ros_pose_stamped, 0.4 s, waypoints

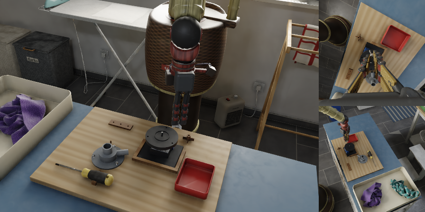R 585 209 177, 0 1 -100, 84 54 0, 11. Camera 1292 459 759, -74 -33 -59, -44 90 4
pose: {position: {x: 0.5850, y: 0.2094, z: 0.1766}, orientation: {x: -0.478, y: -0.878, z: -0.004, w: 0.002}}
gripper: {position: 0.0108}

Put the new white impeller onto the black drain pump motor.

pose: {position: {x: 0.6059, y: 0.1681, z: 0.1599}, orientation: {x: -0.436, y: -0.900, z: 0.002, w: 0.000}}
gripper: {position: 0.0001}
